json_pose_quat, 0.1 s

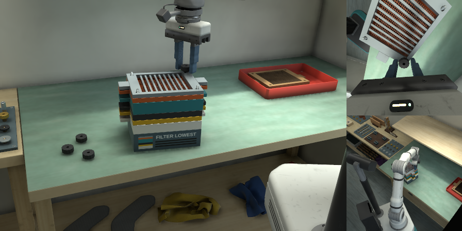R 415 396 973, 0 0 -100, 62 78 -1, 35. Camera -539 426 1302, 90 0 -45, 1 -100 3
{"arm": {"position": [0.415, 0.396, 0.973], "rotation": [0.002, -0.329, -0.944, 0.002], "gripper": 0.035}}

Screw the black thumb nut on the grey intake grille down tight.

{"arm": {"rotation": [0.003, -0.078, -0.997, 0.001]}}
